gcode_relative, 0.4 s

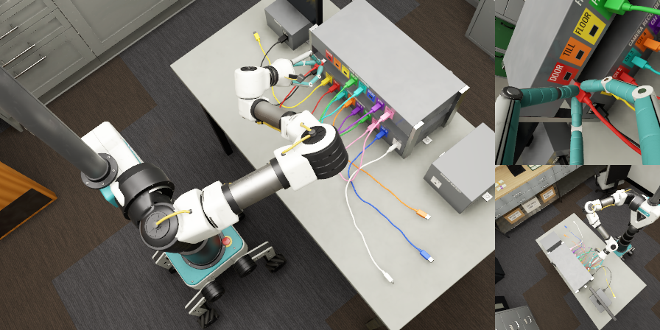R 668 29 179, 83 -1 -56, -56 1 -83, 6, tips 0 -4 196, 11 5 198, -11 5 198. Base. Camera 144 -611 1428, 11 38 -92, 79 -60 -15

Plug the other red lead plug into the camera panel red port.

G91 G1 X11.4 Y-1.0 Z-0.3 A0.0 B0.0 C0.0 S16.8
M100 (thumb) 0.0 -1.8 0.5
